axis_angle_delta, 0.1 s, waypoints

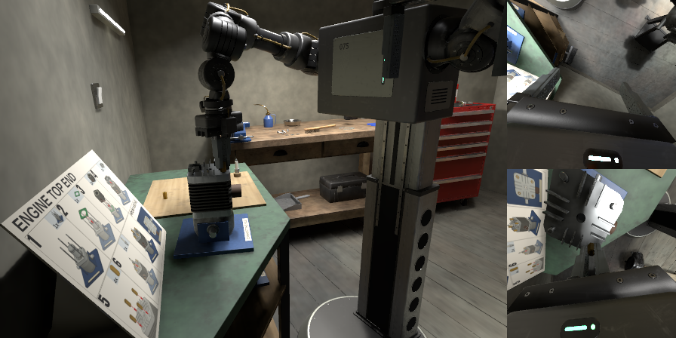R 554 -51 225, 0 0 -100, -97 -24 0, 12. L 485 408 427, 0 0 -100, 0 100 0, 110. Base. Camera 848 605 425, -48 -83 -30, -86 51 -4

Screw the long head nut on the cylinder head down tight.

right position: 0.0 0.0 0.1; rotation: 0.00 0.00 -1.00 40.1; gripper: 0.0
left position: -0.1 -0.1 0.0
base: 0.0 0.0 0.0
